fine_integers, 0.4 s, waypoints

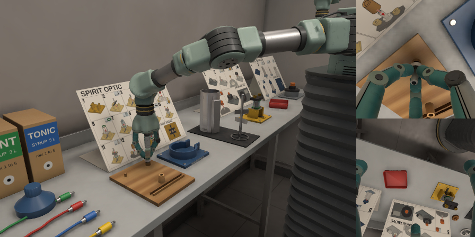R 394 -380 371, 0 0 -100, 0 100 0, 142, tips 0 -82 147, 71 41 147, -71 41 147. L 419 667 53, 1 0 -100, 6 -100 0, 7, tips 0 10 146, 11 -6 147, -10 -6 147. Base. Camera -298 1084 458, 75 -58 -32, -61 -79 -1
39379,-38017,37129,-3,-31405,-11,14210,0,-8183,14668,7070,4080,14674,-7071,4081,14674,41948,66717,5347,31372,954,83,681,0,1020,14592,1068,-559,14745,-1045,-583,14723,0,0,0

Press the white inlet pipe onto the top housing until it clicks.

39362,-38047,37162,-5,-31405,-39,14210,0,-8180,14669,7068,4079,14675,-7068,4079,14675,41903,66677,8166,31363,971,78,0,0,180,14132,-408,259,13865,274,152,13900,2,2,1
